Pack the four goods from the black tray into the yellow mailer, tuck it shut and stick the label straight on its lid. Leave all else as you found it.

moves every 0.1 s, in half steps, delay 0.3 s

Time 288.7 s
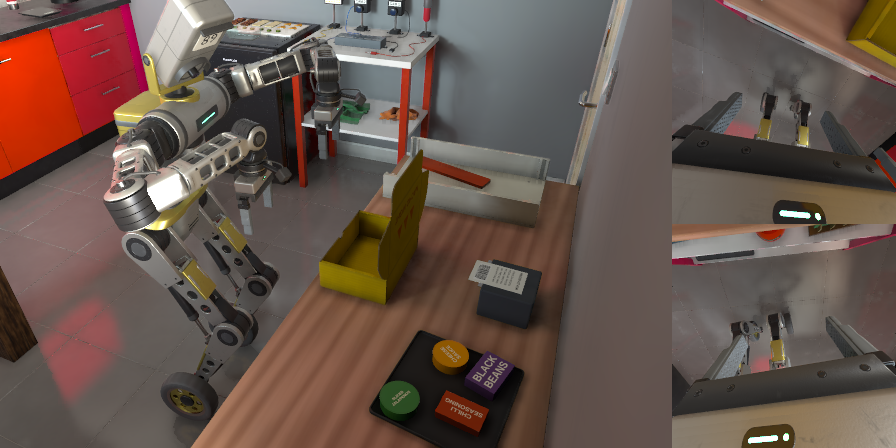C535 R449677511500600500472500404110e400633460 L492665579500600500472500404110e482622650

hold
R500496500 L500496500
R500484500e500484500 L500484500e500484500
R500468500e500466500 L500468500e500466500
R500454500e500456500 L500454500e500456500
R500446500e501454502 L500446500e499454498
R500454500e501458502 L500454500e499458498
R500462500e500462500 L500462500e500462500
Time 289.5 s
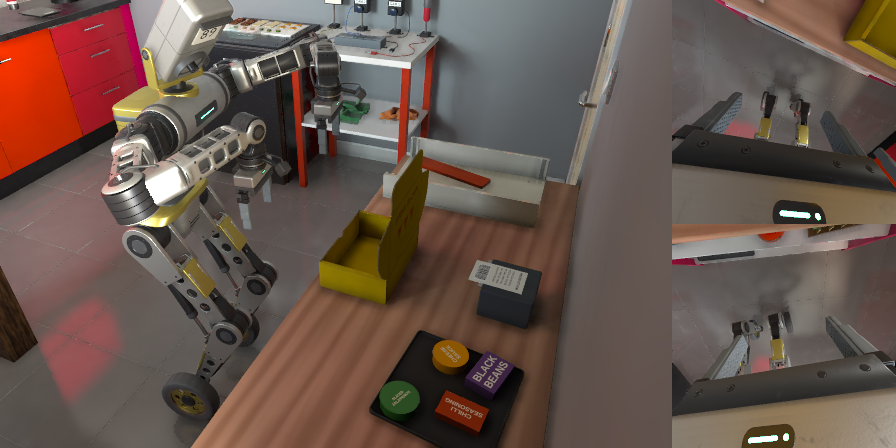C535 R449671511500600500472500404110e400627460 L492659579500600500472500404110e482616650

R500462500e500462500 L500462500e500462500
R500464500e500462500 L500464500e500462500
R500464500e500464500 L500464500e500462500
R500462500e500464500 L500462500e500462500
R500462500e500462500 L500462500e500464500
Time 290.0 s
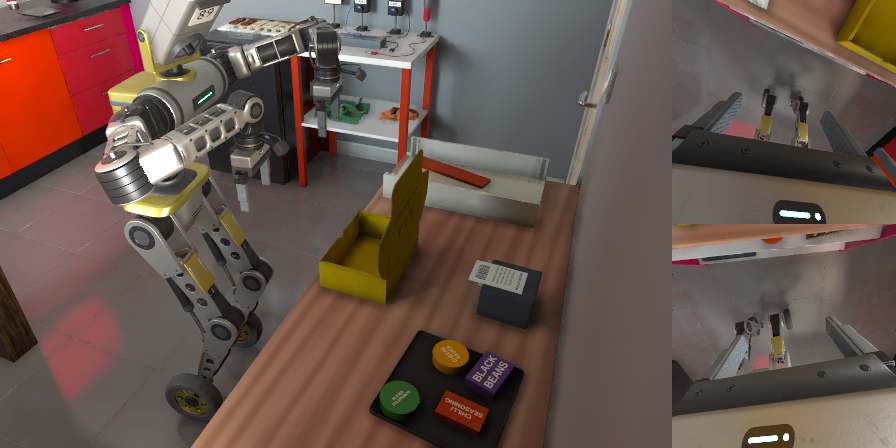C535 R449659511500600500472500404110e400616460 L492647579500600500472500404110e482605650

R500468500e500464500 L500470500e501466502
R500482500e499472498 L500482500e501474502
hold
hold
hold
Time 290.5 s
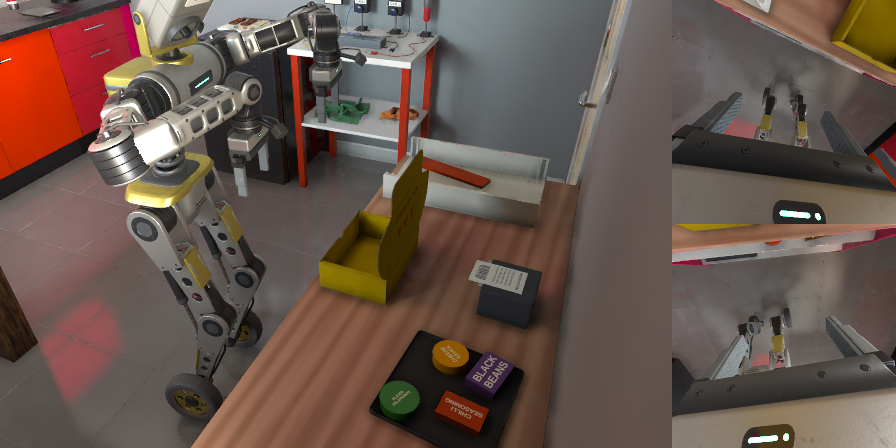C535 R449651511500600500472500404110e400606460 L492638579500600500472500404110e482596650

hold
hold
B500500498
B500500490
B500500480
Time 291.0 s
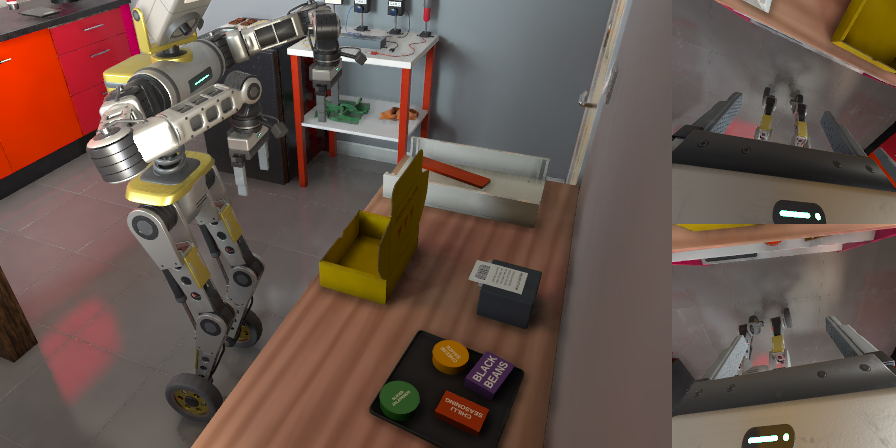C535 R449651511500600500472500404110e400606460 L492638579500600500472500404110e482596650

L499500498 B500500469
B500500458
L499500498 B500500449
R497500499 B500500441
B500500435
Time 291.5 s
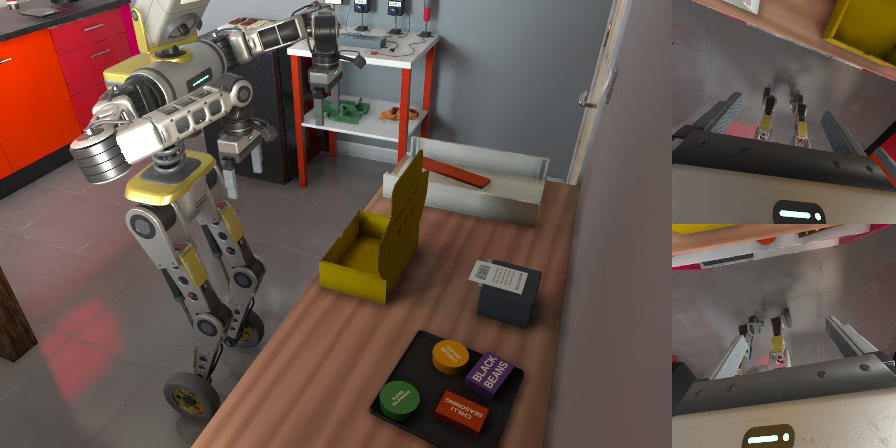C535 R442651506500600500464500407110e389606459 L491639570500600500463500407110e488596641

B500500429
L499500498 B500500424
B500500421
R499500498 B500500420
B500500421
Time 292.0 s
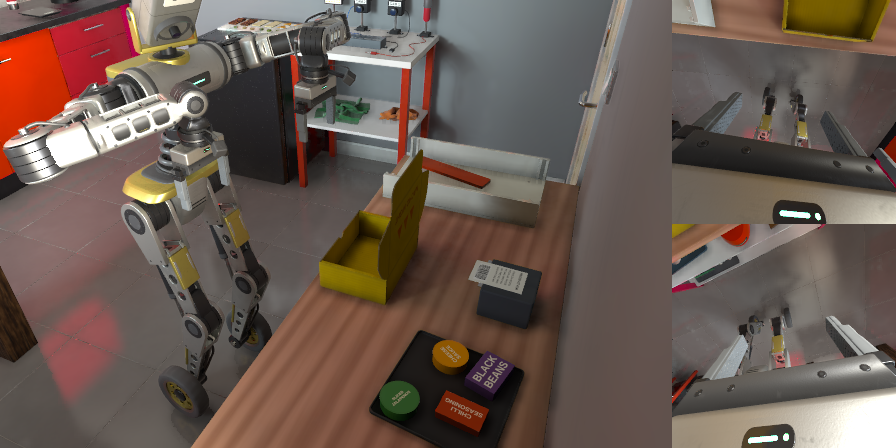C535 R420651494500600500442500419110e356606461 L483639543500600500441500419110e497596613

B500500422
B500500426
B500500430
B500500436
B500500444
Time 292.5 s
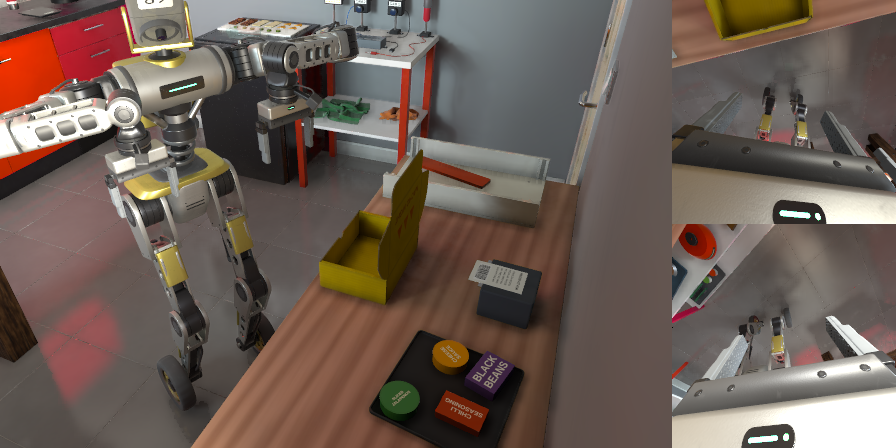C535 R391651487500600500421500439110e320606475 L465639516501600500420501440110e500596579

B500500453
R503500501 L503500501 B500500462
B500500471
B500500482
L501500502 B501500493
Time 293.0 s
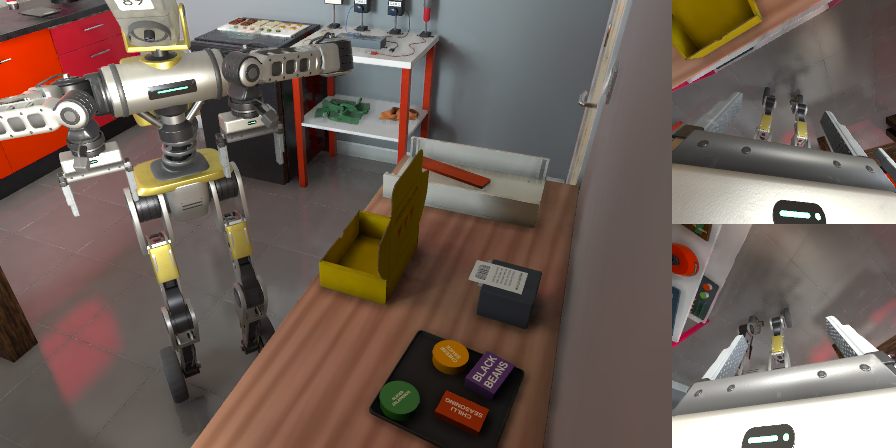C535 R371651488500600500410500456110e299606490 L449639502501600500410501457110e496596556

R502498499 B507500499
B518500500
B531500500
L502502495 B542500500
B552500500
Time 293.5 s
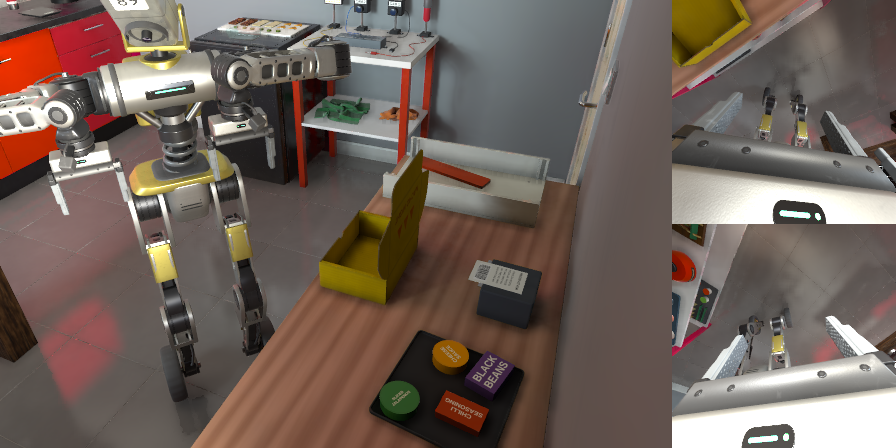C535 R369650486500600499409500459110e298606490 L448638497501600500408500460110e496596549

B559500500
R502502499 B563500499
B564500499
B562500500
B558500500
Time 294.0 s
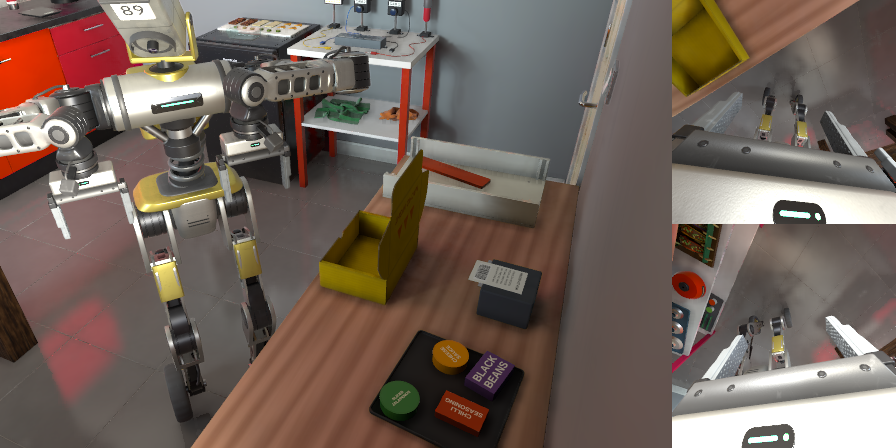C535 R380651459500600500409500459110e309606464 L460638471501600500408500460110e507596523

B551500500
B542500500
B531500500
B518500500
hold
